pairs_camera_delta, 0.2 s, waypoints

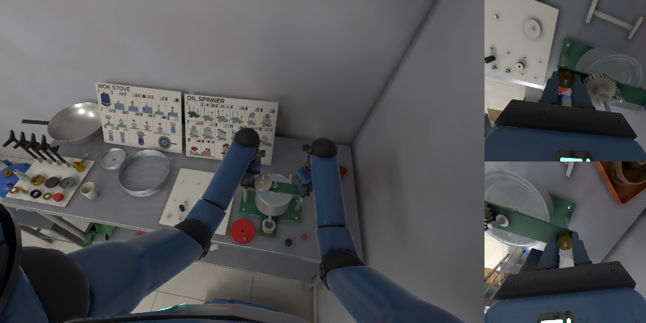R 231 99 866, 0 58 81, 93 -29 21, 27. L 14 67 887, 0 59 81, 100 5 -4, 27. Base. Camera 951, 0 -58 -81

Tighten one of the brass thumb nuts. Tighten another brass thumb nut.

R: position x=+0 y=-1 z=+0 rotation rx=+0.0 ry=-0.5 rz=-0.6 grip=+9 | L: position x=+0 y=+0 z=+0 rotation rx=+0.0 ry=-0.2 rz=-0.3 grip=+9 | base forward=+0 left=+0 turn_left=+0.0
